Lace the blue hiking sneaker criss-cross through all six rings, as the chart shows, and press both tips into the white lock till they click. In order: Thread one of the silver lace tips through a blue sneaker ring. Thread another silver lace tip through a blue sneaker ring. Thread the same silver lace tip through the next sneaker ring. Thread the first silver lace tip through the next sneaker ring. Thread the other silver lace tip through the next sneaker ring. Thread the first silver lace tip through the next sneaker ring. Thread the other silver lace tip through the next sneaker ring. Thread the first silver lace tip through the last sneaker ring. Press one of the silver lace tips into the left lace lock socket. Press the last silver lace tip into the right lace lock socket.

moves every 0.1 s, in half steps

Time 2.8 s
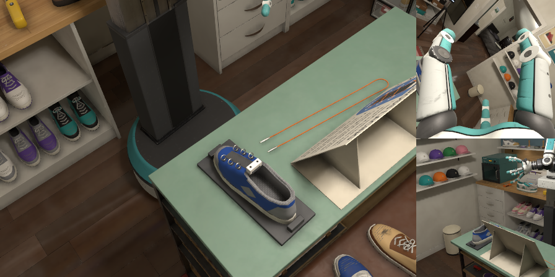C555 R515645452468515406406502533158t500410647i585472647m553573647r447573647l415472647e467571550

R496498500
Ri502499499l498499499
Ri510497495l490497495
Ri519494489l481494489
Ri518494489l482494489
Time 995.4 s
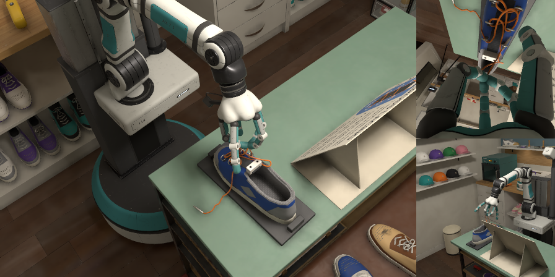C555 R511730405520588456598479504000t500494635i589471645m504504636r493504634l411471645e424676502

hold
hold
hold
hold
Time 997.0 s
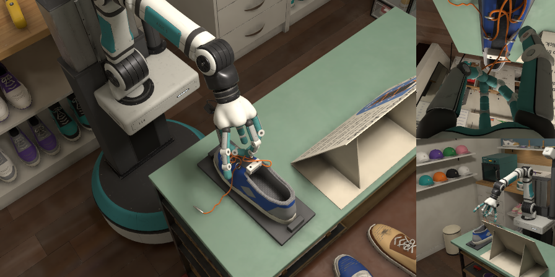C555 R509732401526581448593465493000t500494635i589471645m504504636r493505634l411471645e421676505

R496504494496494498500
R496504492494492498500
R494504492494490498500
R494502494496492498500
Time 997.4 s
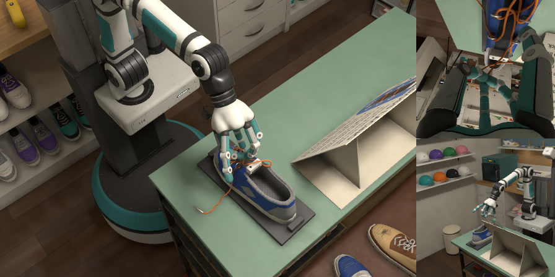C555 R509733399531579447593464500000t500494635i589471645m504504636r493505634l411471645e420676506

R496504494496492498500
R496504492494492498500
R496504492494492498500
R494504494496492498500
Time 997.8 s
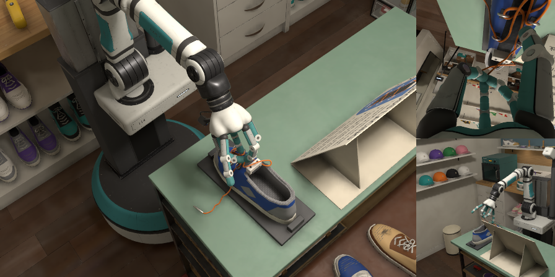C555 R508735397535576446593463507000t500494635i589471645m504504636r493505634l411471645e419675507

R494502496
R496500496498496500500
R498500498498498500500
hold
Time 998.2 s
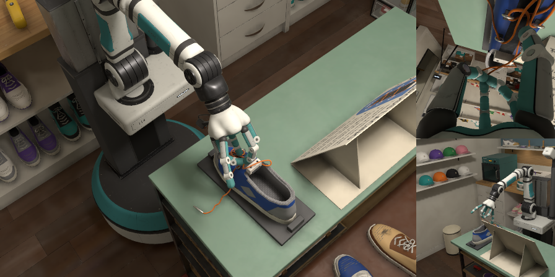C555 R508735397536576445592463510000t500494635i589471645m504504636r493505634l411471645e419675507

hold
hold
hold
hold
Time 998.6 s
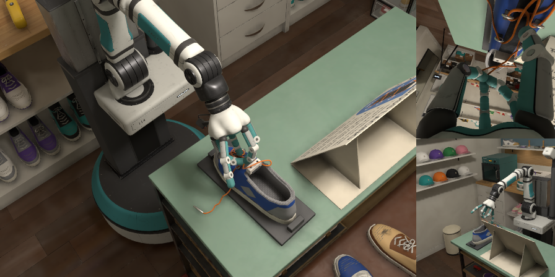C555 R508735397536576445592463510000t500494635i589471645m504504636r493505634l411471645e419675507

hold
hold
hold
hold
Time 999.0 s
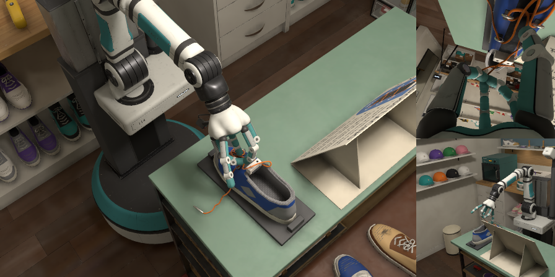C555 R508735397536576445592463510000t500494635i589471645m504504636r493505634l411471645e419675507

hold
hold
hold
hold
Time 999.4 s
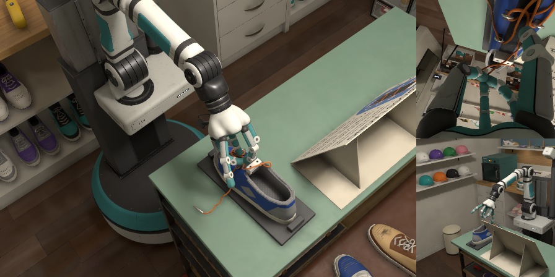C555 R508735397536576445592463510000t500494635i589471645m504504636r493505634l411471645e419675507

hold
hold
hold
hold
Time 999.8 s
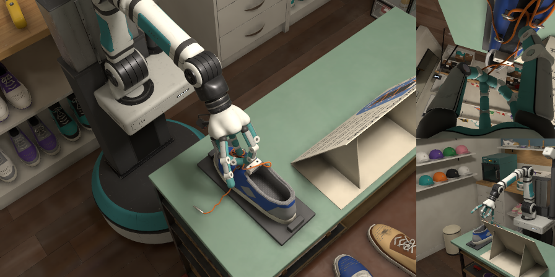C555 R508735397536576445592463510000t500494635i589471645m504504636r493505634l411471645e419675507

hold
hold
hold
hold
